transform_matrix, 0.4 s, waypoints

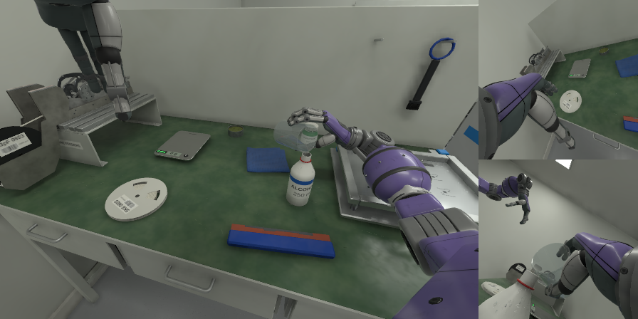R 528 -423 201, 56 75 -36, 20 30 93, 68, tips 16 5 124, 21 88 125, 4 89 125, -12 85 122. L 472 -34 385, 0 0 -100, -100 0 0, 96, tips 15 12 123, 21 -106 124, 4 -106 125, -13 -107 122. Camera 169 -43 465, 72 -40 -57, -49 -87 0
right matrix: -0.804 0.195 0.562 0.528 0.595 0.299 0.746 -0.423 -0.022 0.934 -0.356 0.201; gripper: 0.068; thumb: 0.016 0.005 0.124; index: 0.021 0.088 0.125; middle: 0.004 0.089 0.125; ring: -0.012 0.085 0.122
left matrix: 0.002 -1.000 -0.001 0.472 -1.000 -0.002 -0.001 -0.034 0.001 0.001 -1.000 0.385; gripper: 0.096; thumb: 0.015 0.012 0.123; index: 0.021 -0.106 0.124; middle: 0.004 -0.106 0.125; ring: -0.013 -0.107 0.122

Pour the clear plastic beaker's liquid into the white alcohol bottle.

right matrix: -0.804 0.195 0.562 0.527 0.594 0.299 0.747 -0.423 -0.022 0.934 -0.357 0.201; gripper: 0.053; thumb: 0.016 0.015 0.124; index: 0.021 0.083 0.125; middle: 0.004 0.086 0.125; ring: -0.012 0.084 0.122
left matrix: 0.002 -1.000 -0.001 0.472 -1.000 -0.002 0.000 -0.034 0.000 0.001 -1.000 0.385
